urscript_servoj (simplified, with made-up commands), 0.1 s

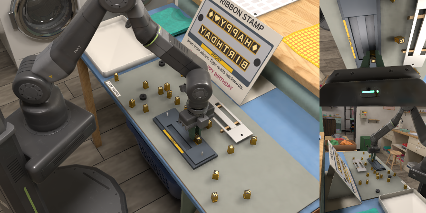R joints 57 49 85 0 46 58, 290 -469 55, 0 0 -100, 91 -41 0, 15. Torso joints 445. Base. Camera -471 -849 1072, 57 39 -72, 56 -83 -1
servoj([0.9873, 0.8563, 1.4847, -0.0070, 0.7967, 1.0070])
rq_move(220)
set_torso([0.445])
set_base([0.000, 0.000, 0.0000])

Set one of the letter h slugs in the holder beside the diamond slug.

servoj([0.9873, 0.8608, 1.4822, -0.0074, 0.7940, 1.0072])
rq_move(255)
set_base([0.000, 0.000, 0.0001])
